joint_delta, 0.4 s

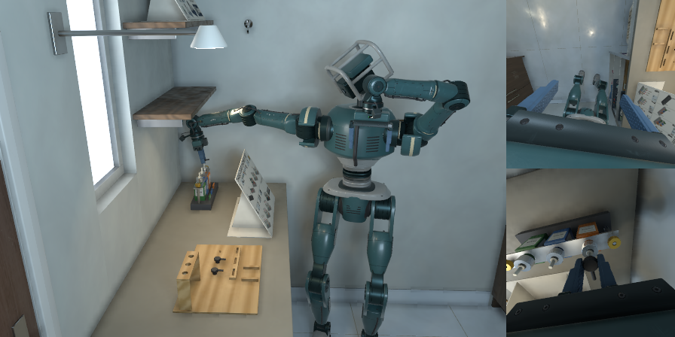R joints 77 111 -108 30 -63 90 -10, -37 -784 983, -6 18 -98, -96 -29 0, 24. L joints 134 22 -103 88 -50 97 -116, 411 68 1261, 0 0 -100, 0 -100 0, 110. Torso joints 446. Base. Camera 1858 152 1683, -89 -31 -34, -33 95 -1

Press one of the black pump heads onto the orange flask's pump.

R462612552704477378582476
